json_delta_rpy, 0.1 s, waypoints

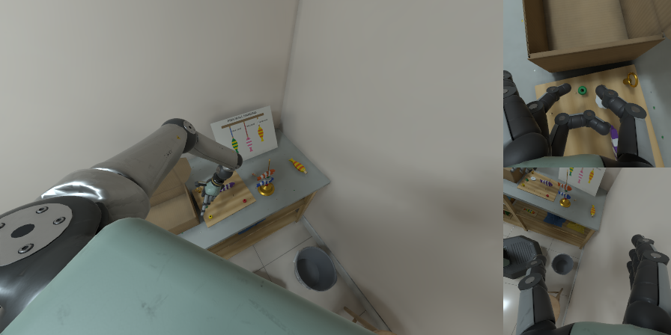R 414 -467 548, 50 58 -65, 87 -35 35, 126, tips 0 -75 145, 23 74 147, 0 74 147, -23 74 147. L 414 425 91, -37 45 -81, 79 61 -2, 38, tips 0 23 145, 23 -104 128, 0 -33 146, -23 22 98. Base. Head 23 52. Camera 124 28 888, 57 24 -78, 39 -92 0

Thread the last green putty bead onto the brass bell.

{"right": {"position": {"x": -0.2, "y": 0.2, "z": 0.0}, "rotation": {"roll": 0.0, "pitch": -0.1, "yaw": 0.0}}, "left": {"position": {"x": -0.2, "y": 0.4, "z": -2.0}, "rotation": {"roll": 0.0, "pitch": -0.2, "yaw": 0.0}, "thumb": {"thumb_x": 0.0, "thumb_y": 0.4, "thumb_z": -0.4}, "index": {"index_x": 0.0, "index_y": -0.3, "index_z": 0.4}, "middle": {"middle_x": 0.0, "middle_y": -0.2, "middle_z": 0.1}, "ring": {"ring_x": 0.0, "ring_y": -0.8, "ring_z": 0.6}}, "base": {"forward": 0.4, "left": -0.4, "turn_left": 0.0}, "head": {"pan": 0.4, "tilt": -0.2}}
